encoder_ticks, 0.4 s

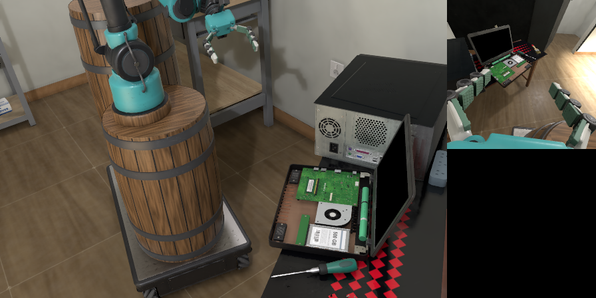R joints -98 -4 146 -63 97 -82, 400 249 341, 89 0 -45, -3 -100 -7, 115. Camera 1530 -157 841, -79 23 -57, 35 93 -10
937,2005,3711,1328,3148,1111,115

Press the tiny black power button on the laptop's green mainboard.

1152,2054,3748,1454,2905,1050,56
